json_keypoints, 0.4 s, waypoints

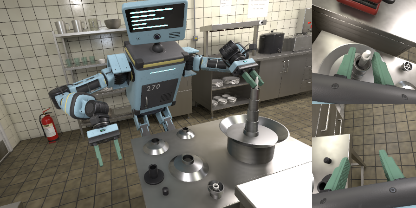R 571 -432 178, 70 0 -71, -1 -100 0, 56. L 638 207 347, 77 -1 -64, -1 -100 0, 32. Base. Camera 1120 -456 568, -87 35 -35, 41 91 -10
{"right": {"points": [486.1, -431.3, 263.4, 570.9, -394.0, 178.3, 570.3, -469.6, 178.1]}, "left": {"points": [545.6, 208.0, 423.5, 637.8, 181.3, 347.0, 638.4, 232.8, 347.1]}, "base": [0.0, 0.0, 0.000]}

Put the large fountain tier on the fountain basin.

{"right": {"points": [485.1, -423.7, 259.6, 569.6, -382.5, 175.2, 571.0, -461.2, 175.0]}, "left": {"points": [536.2, 208.5, 425.6, 628.3, 180.5, 349.0, 628.9, 235.3, 349.3]}, "base": [-0.2, 0.2, 0.000]}
